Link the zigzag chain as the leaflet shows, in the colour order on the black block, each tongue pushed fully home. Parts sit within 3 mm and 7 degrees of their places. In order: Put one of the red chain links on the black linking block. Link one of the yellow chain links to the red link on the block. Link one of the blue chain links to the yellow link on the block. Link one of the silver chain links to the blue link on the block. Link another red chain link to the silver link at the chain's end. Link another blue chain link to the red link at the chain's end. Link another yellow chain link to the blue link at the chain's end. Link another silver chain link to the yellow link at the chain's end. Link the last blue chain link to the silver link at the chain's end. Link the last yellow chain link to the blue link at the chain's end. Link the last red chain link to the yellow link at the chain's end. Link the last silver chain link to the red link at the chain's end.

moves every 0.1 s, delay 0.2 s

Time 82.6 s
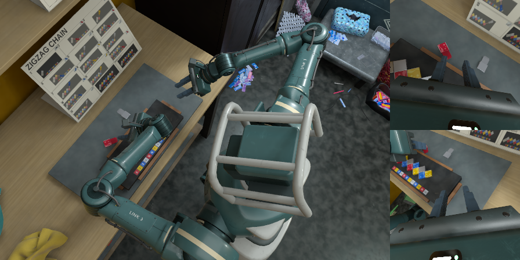C568 R499780398428567486480500598035e610723421 L449791362431571516522500598035e447733292

L477507491500469501500e512505516
L485507494500479500500
L493504497500489500500
hold
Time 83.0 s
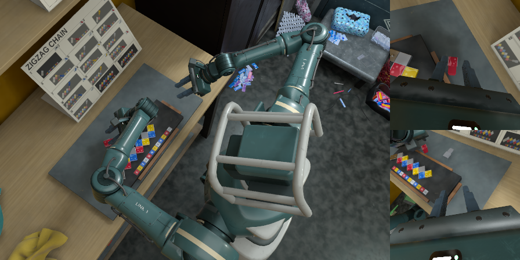C568 R499780398428567486480500598035e610723421 L437794357434571475465500594035e452733301

L500500500
hold
L499501500
L495508498
L491515497
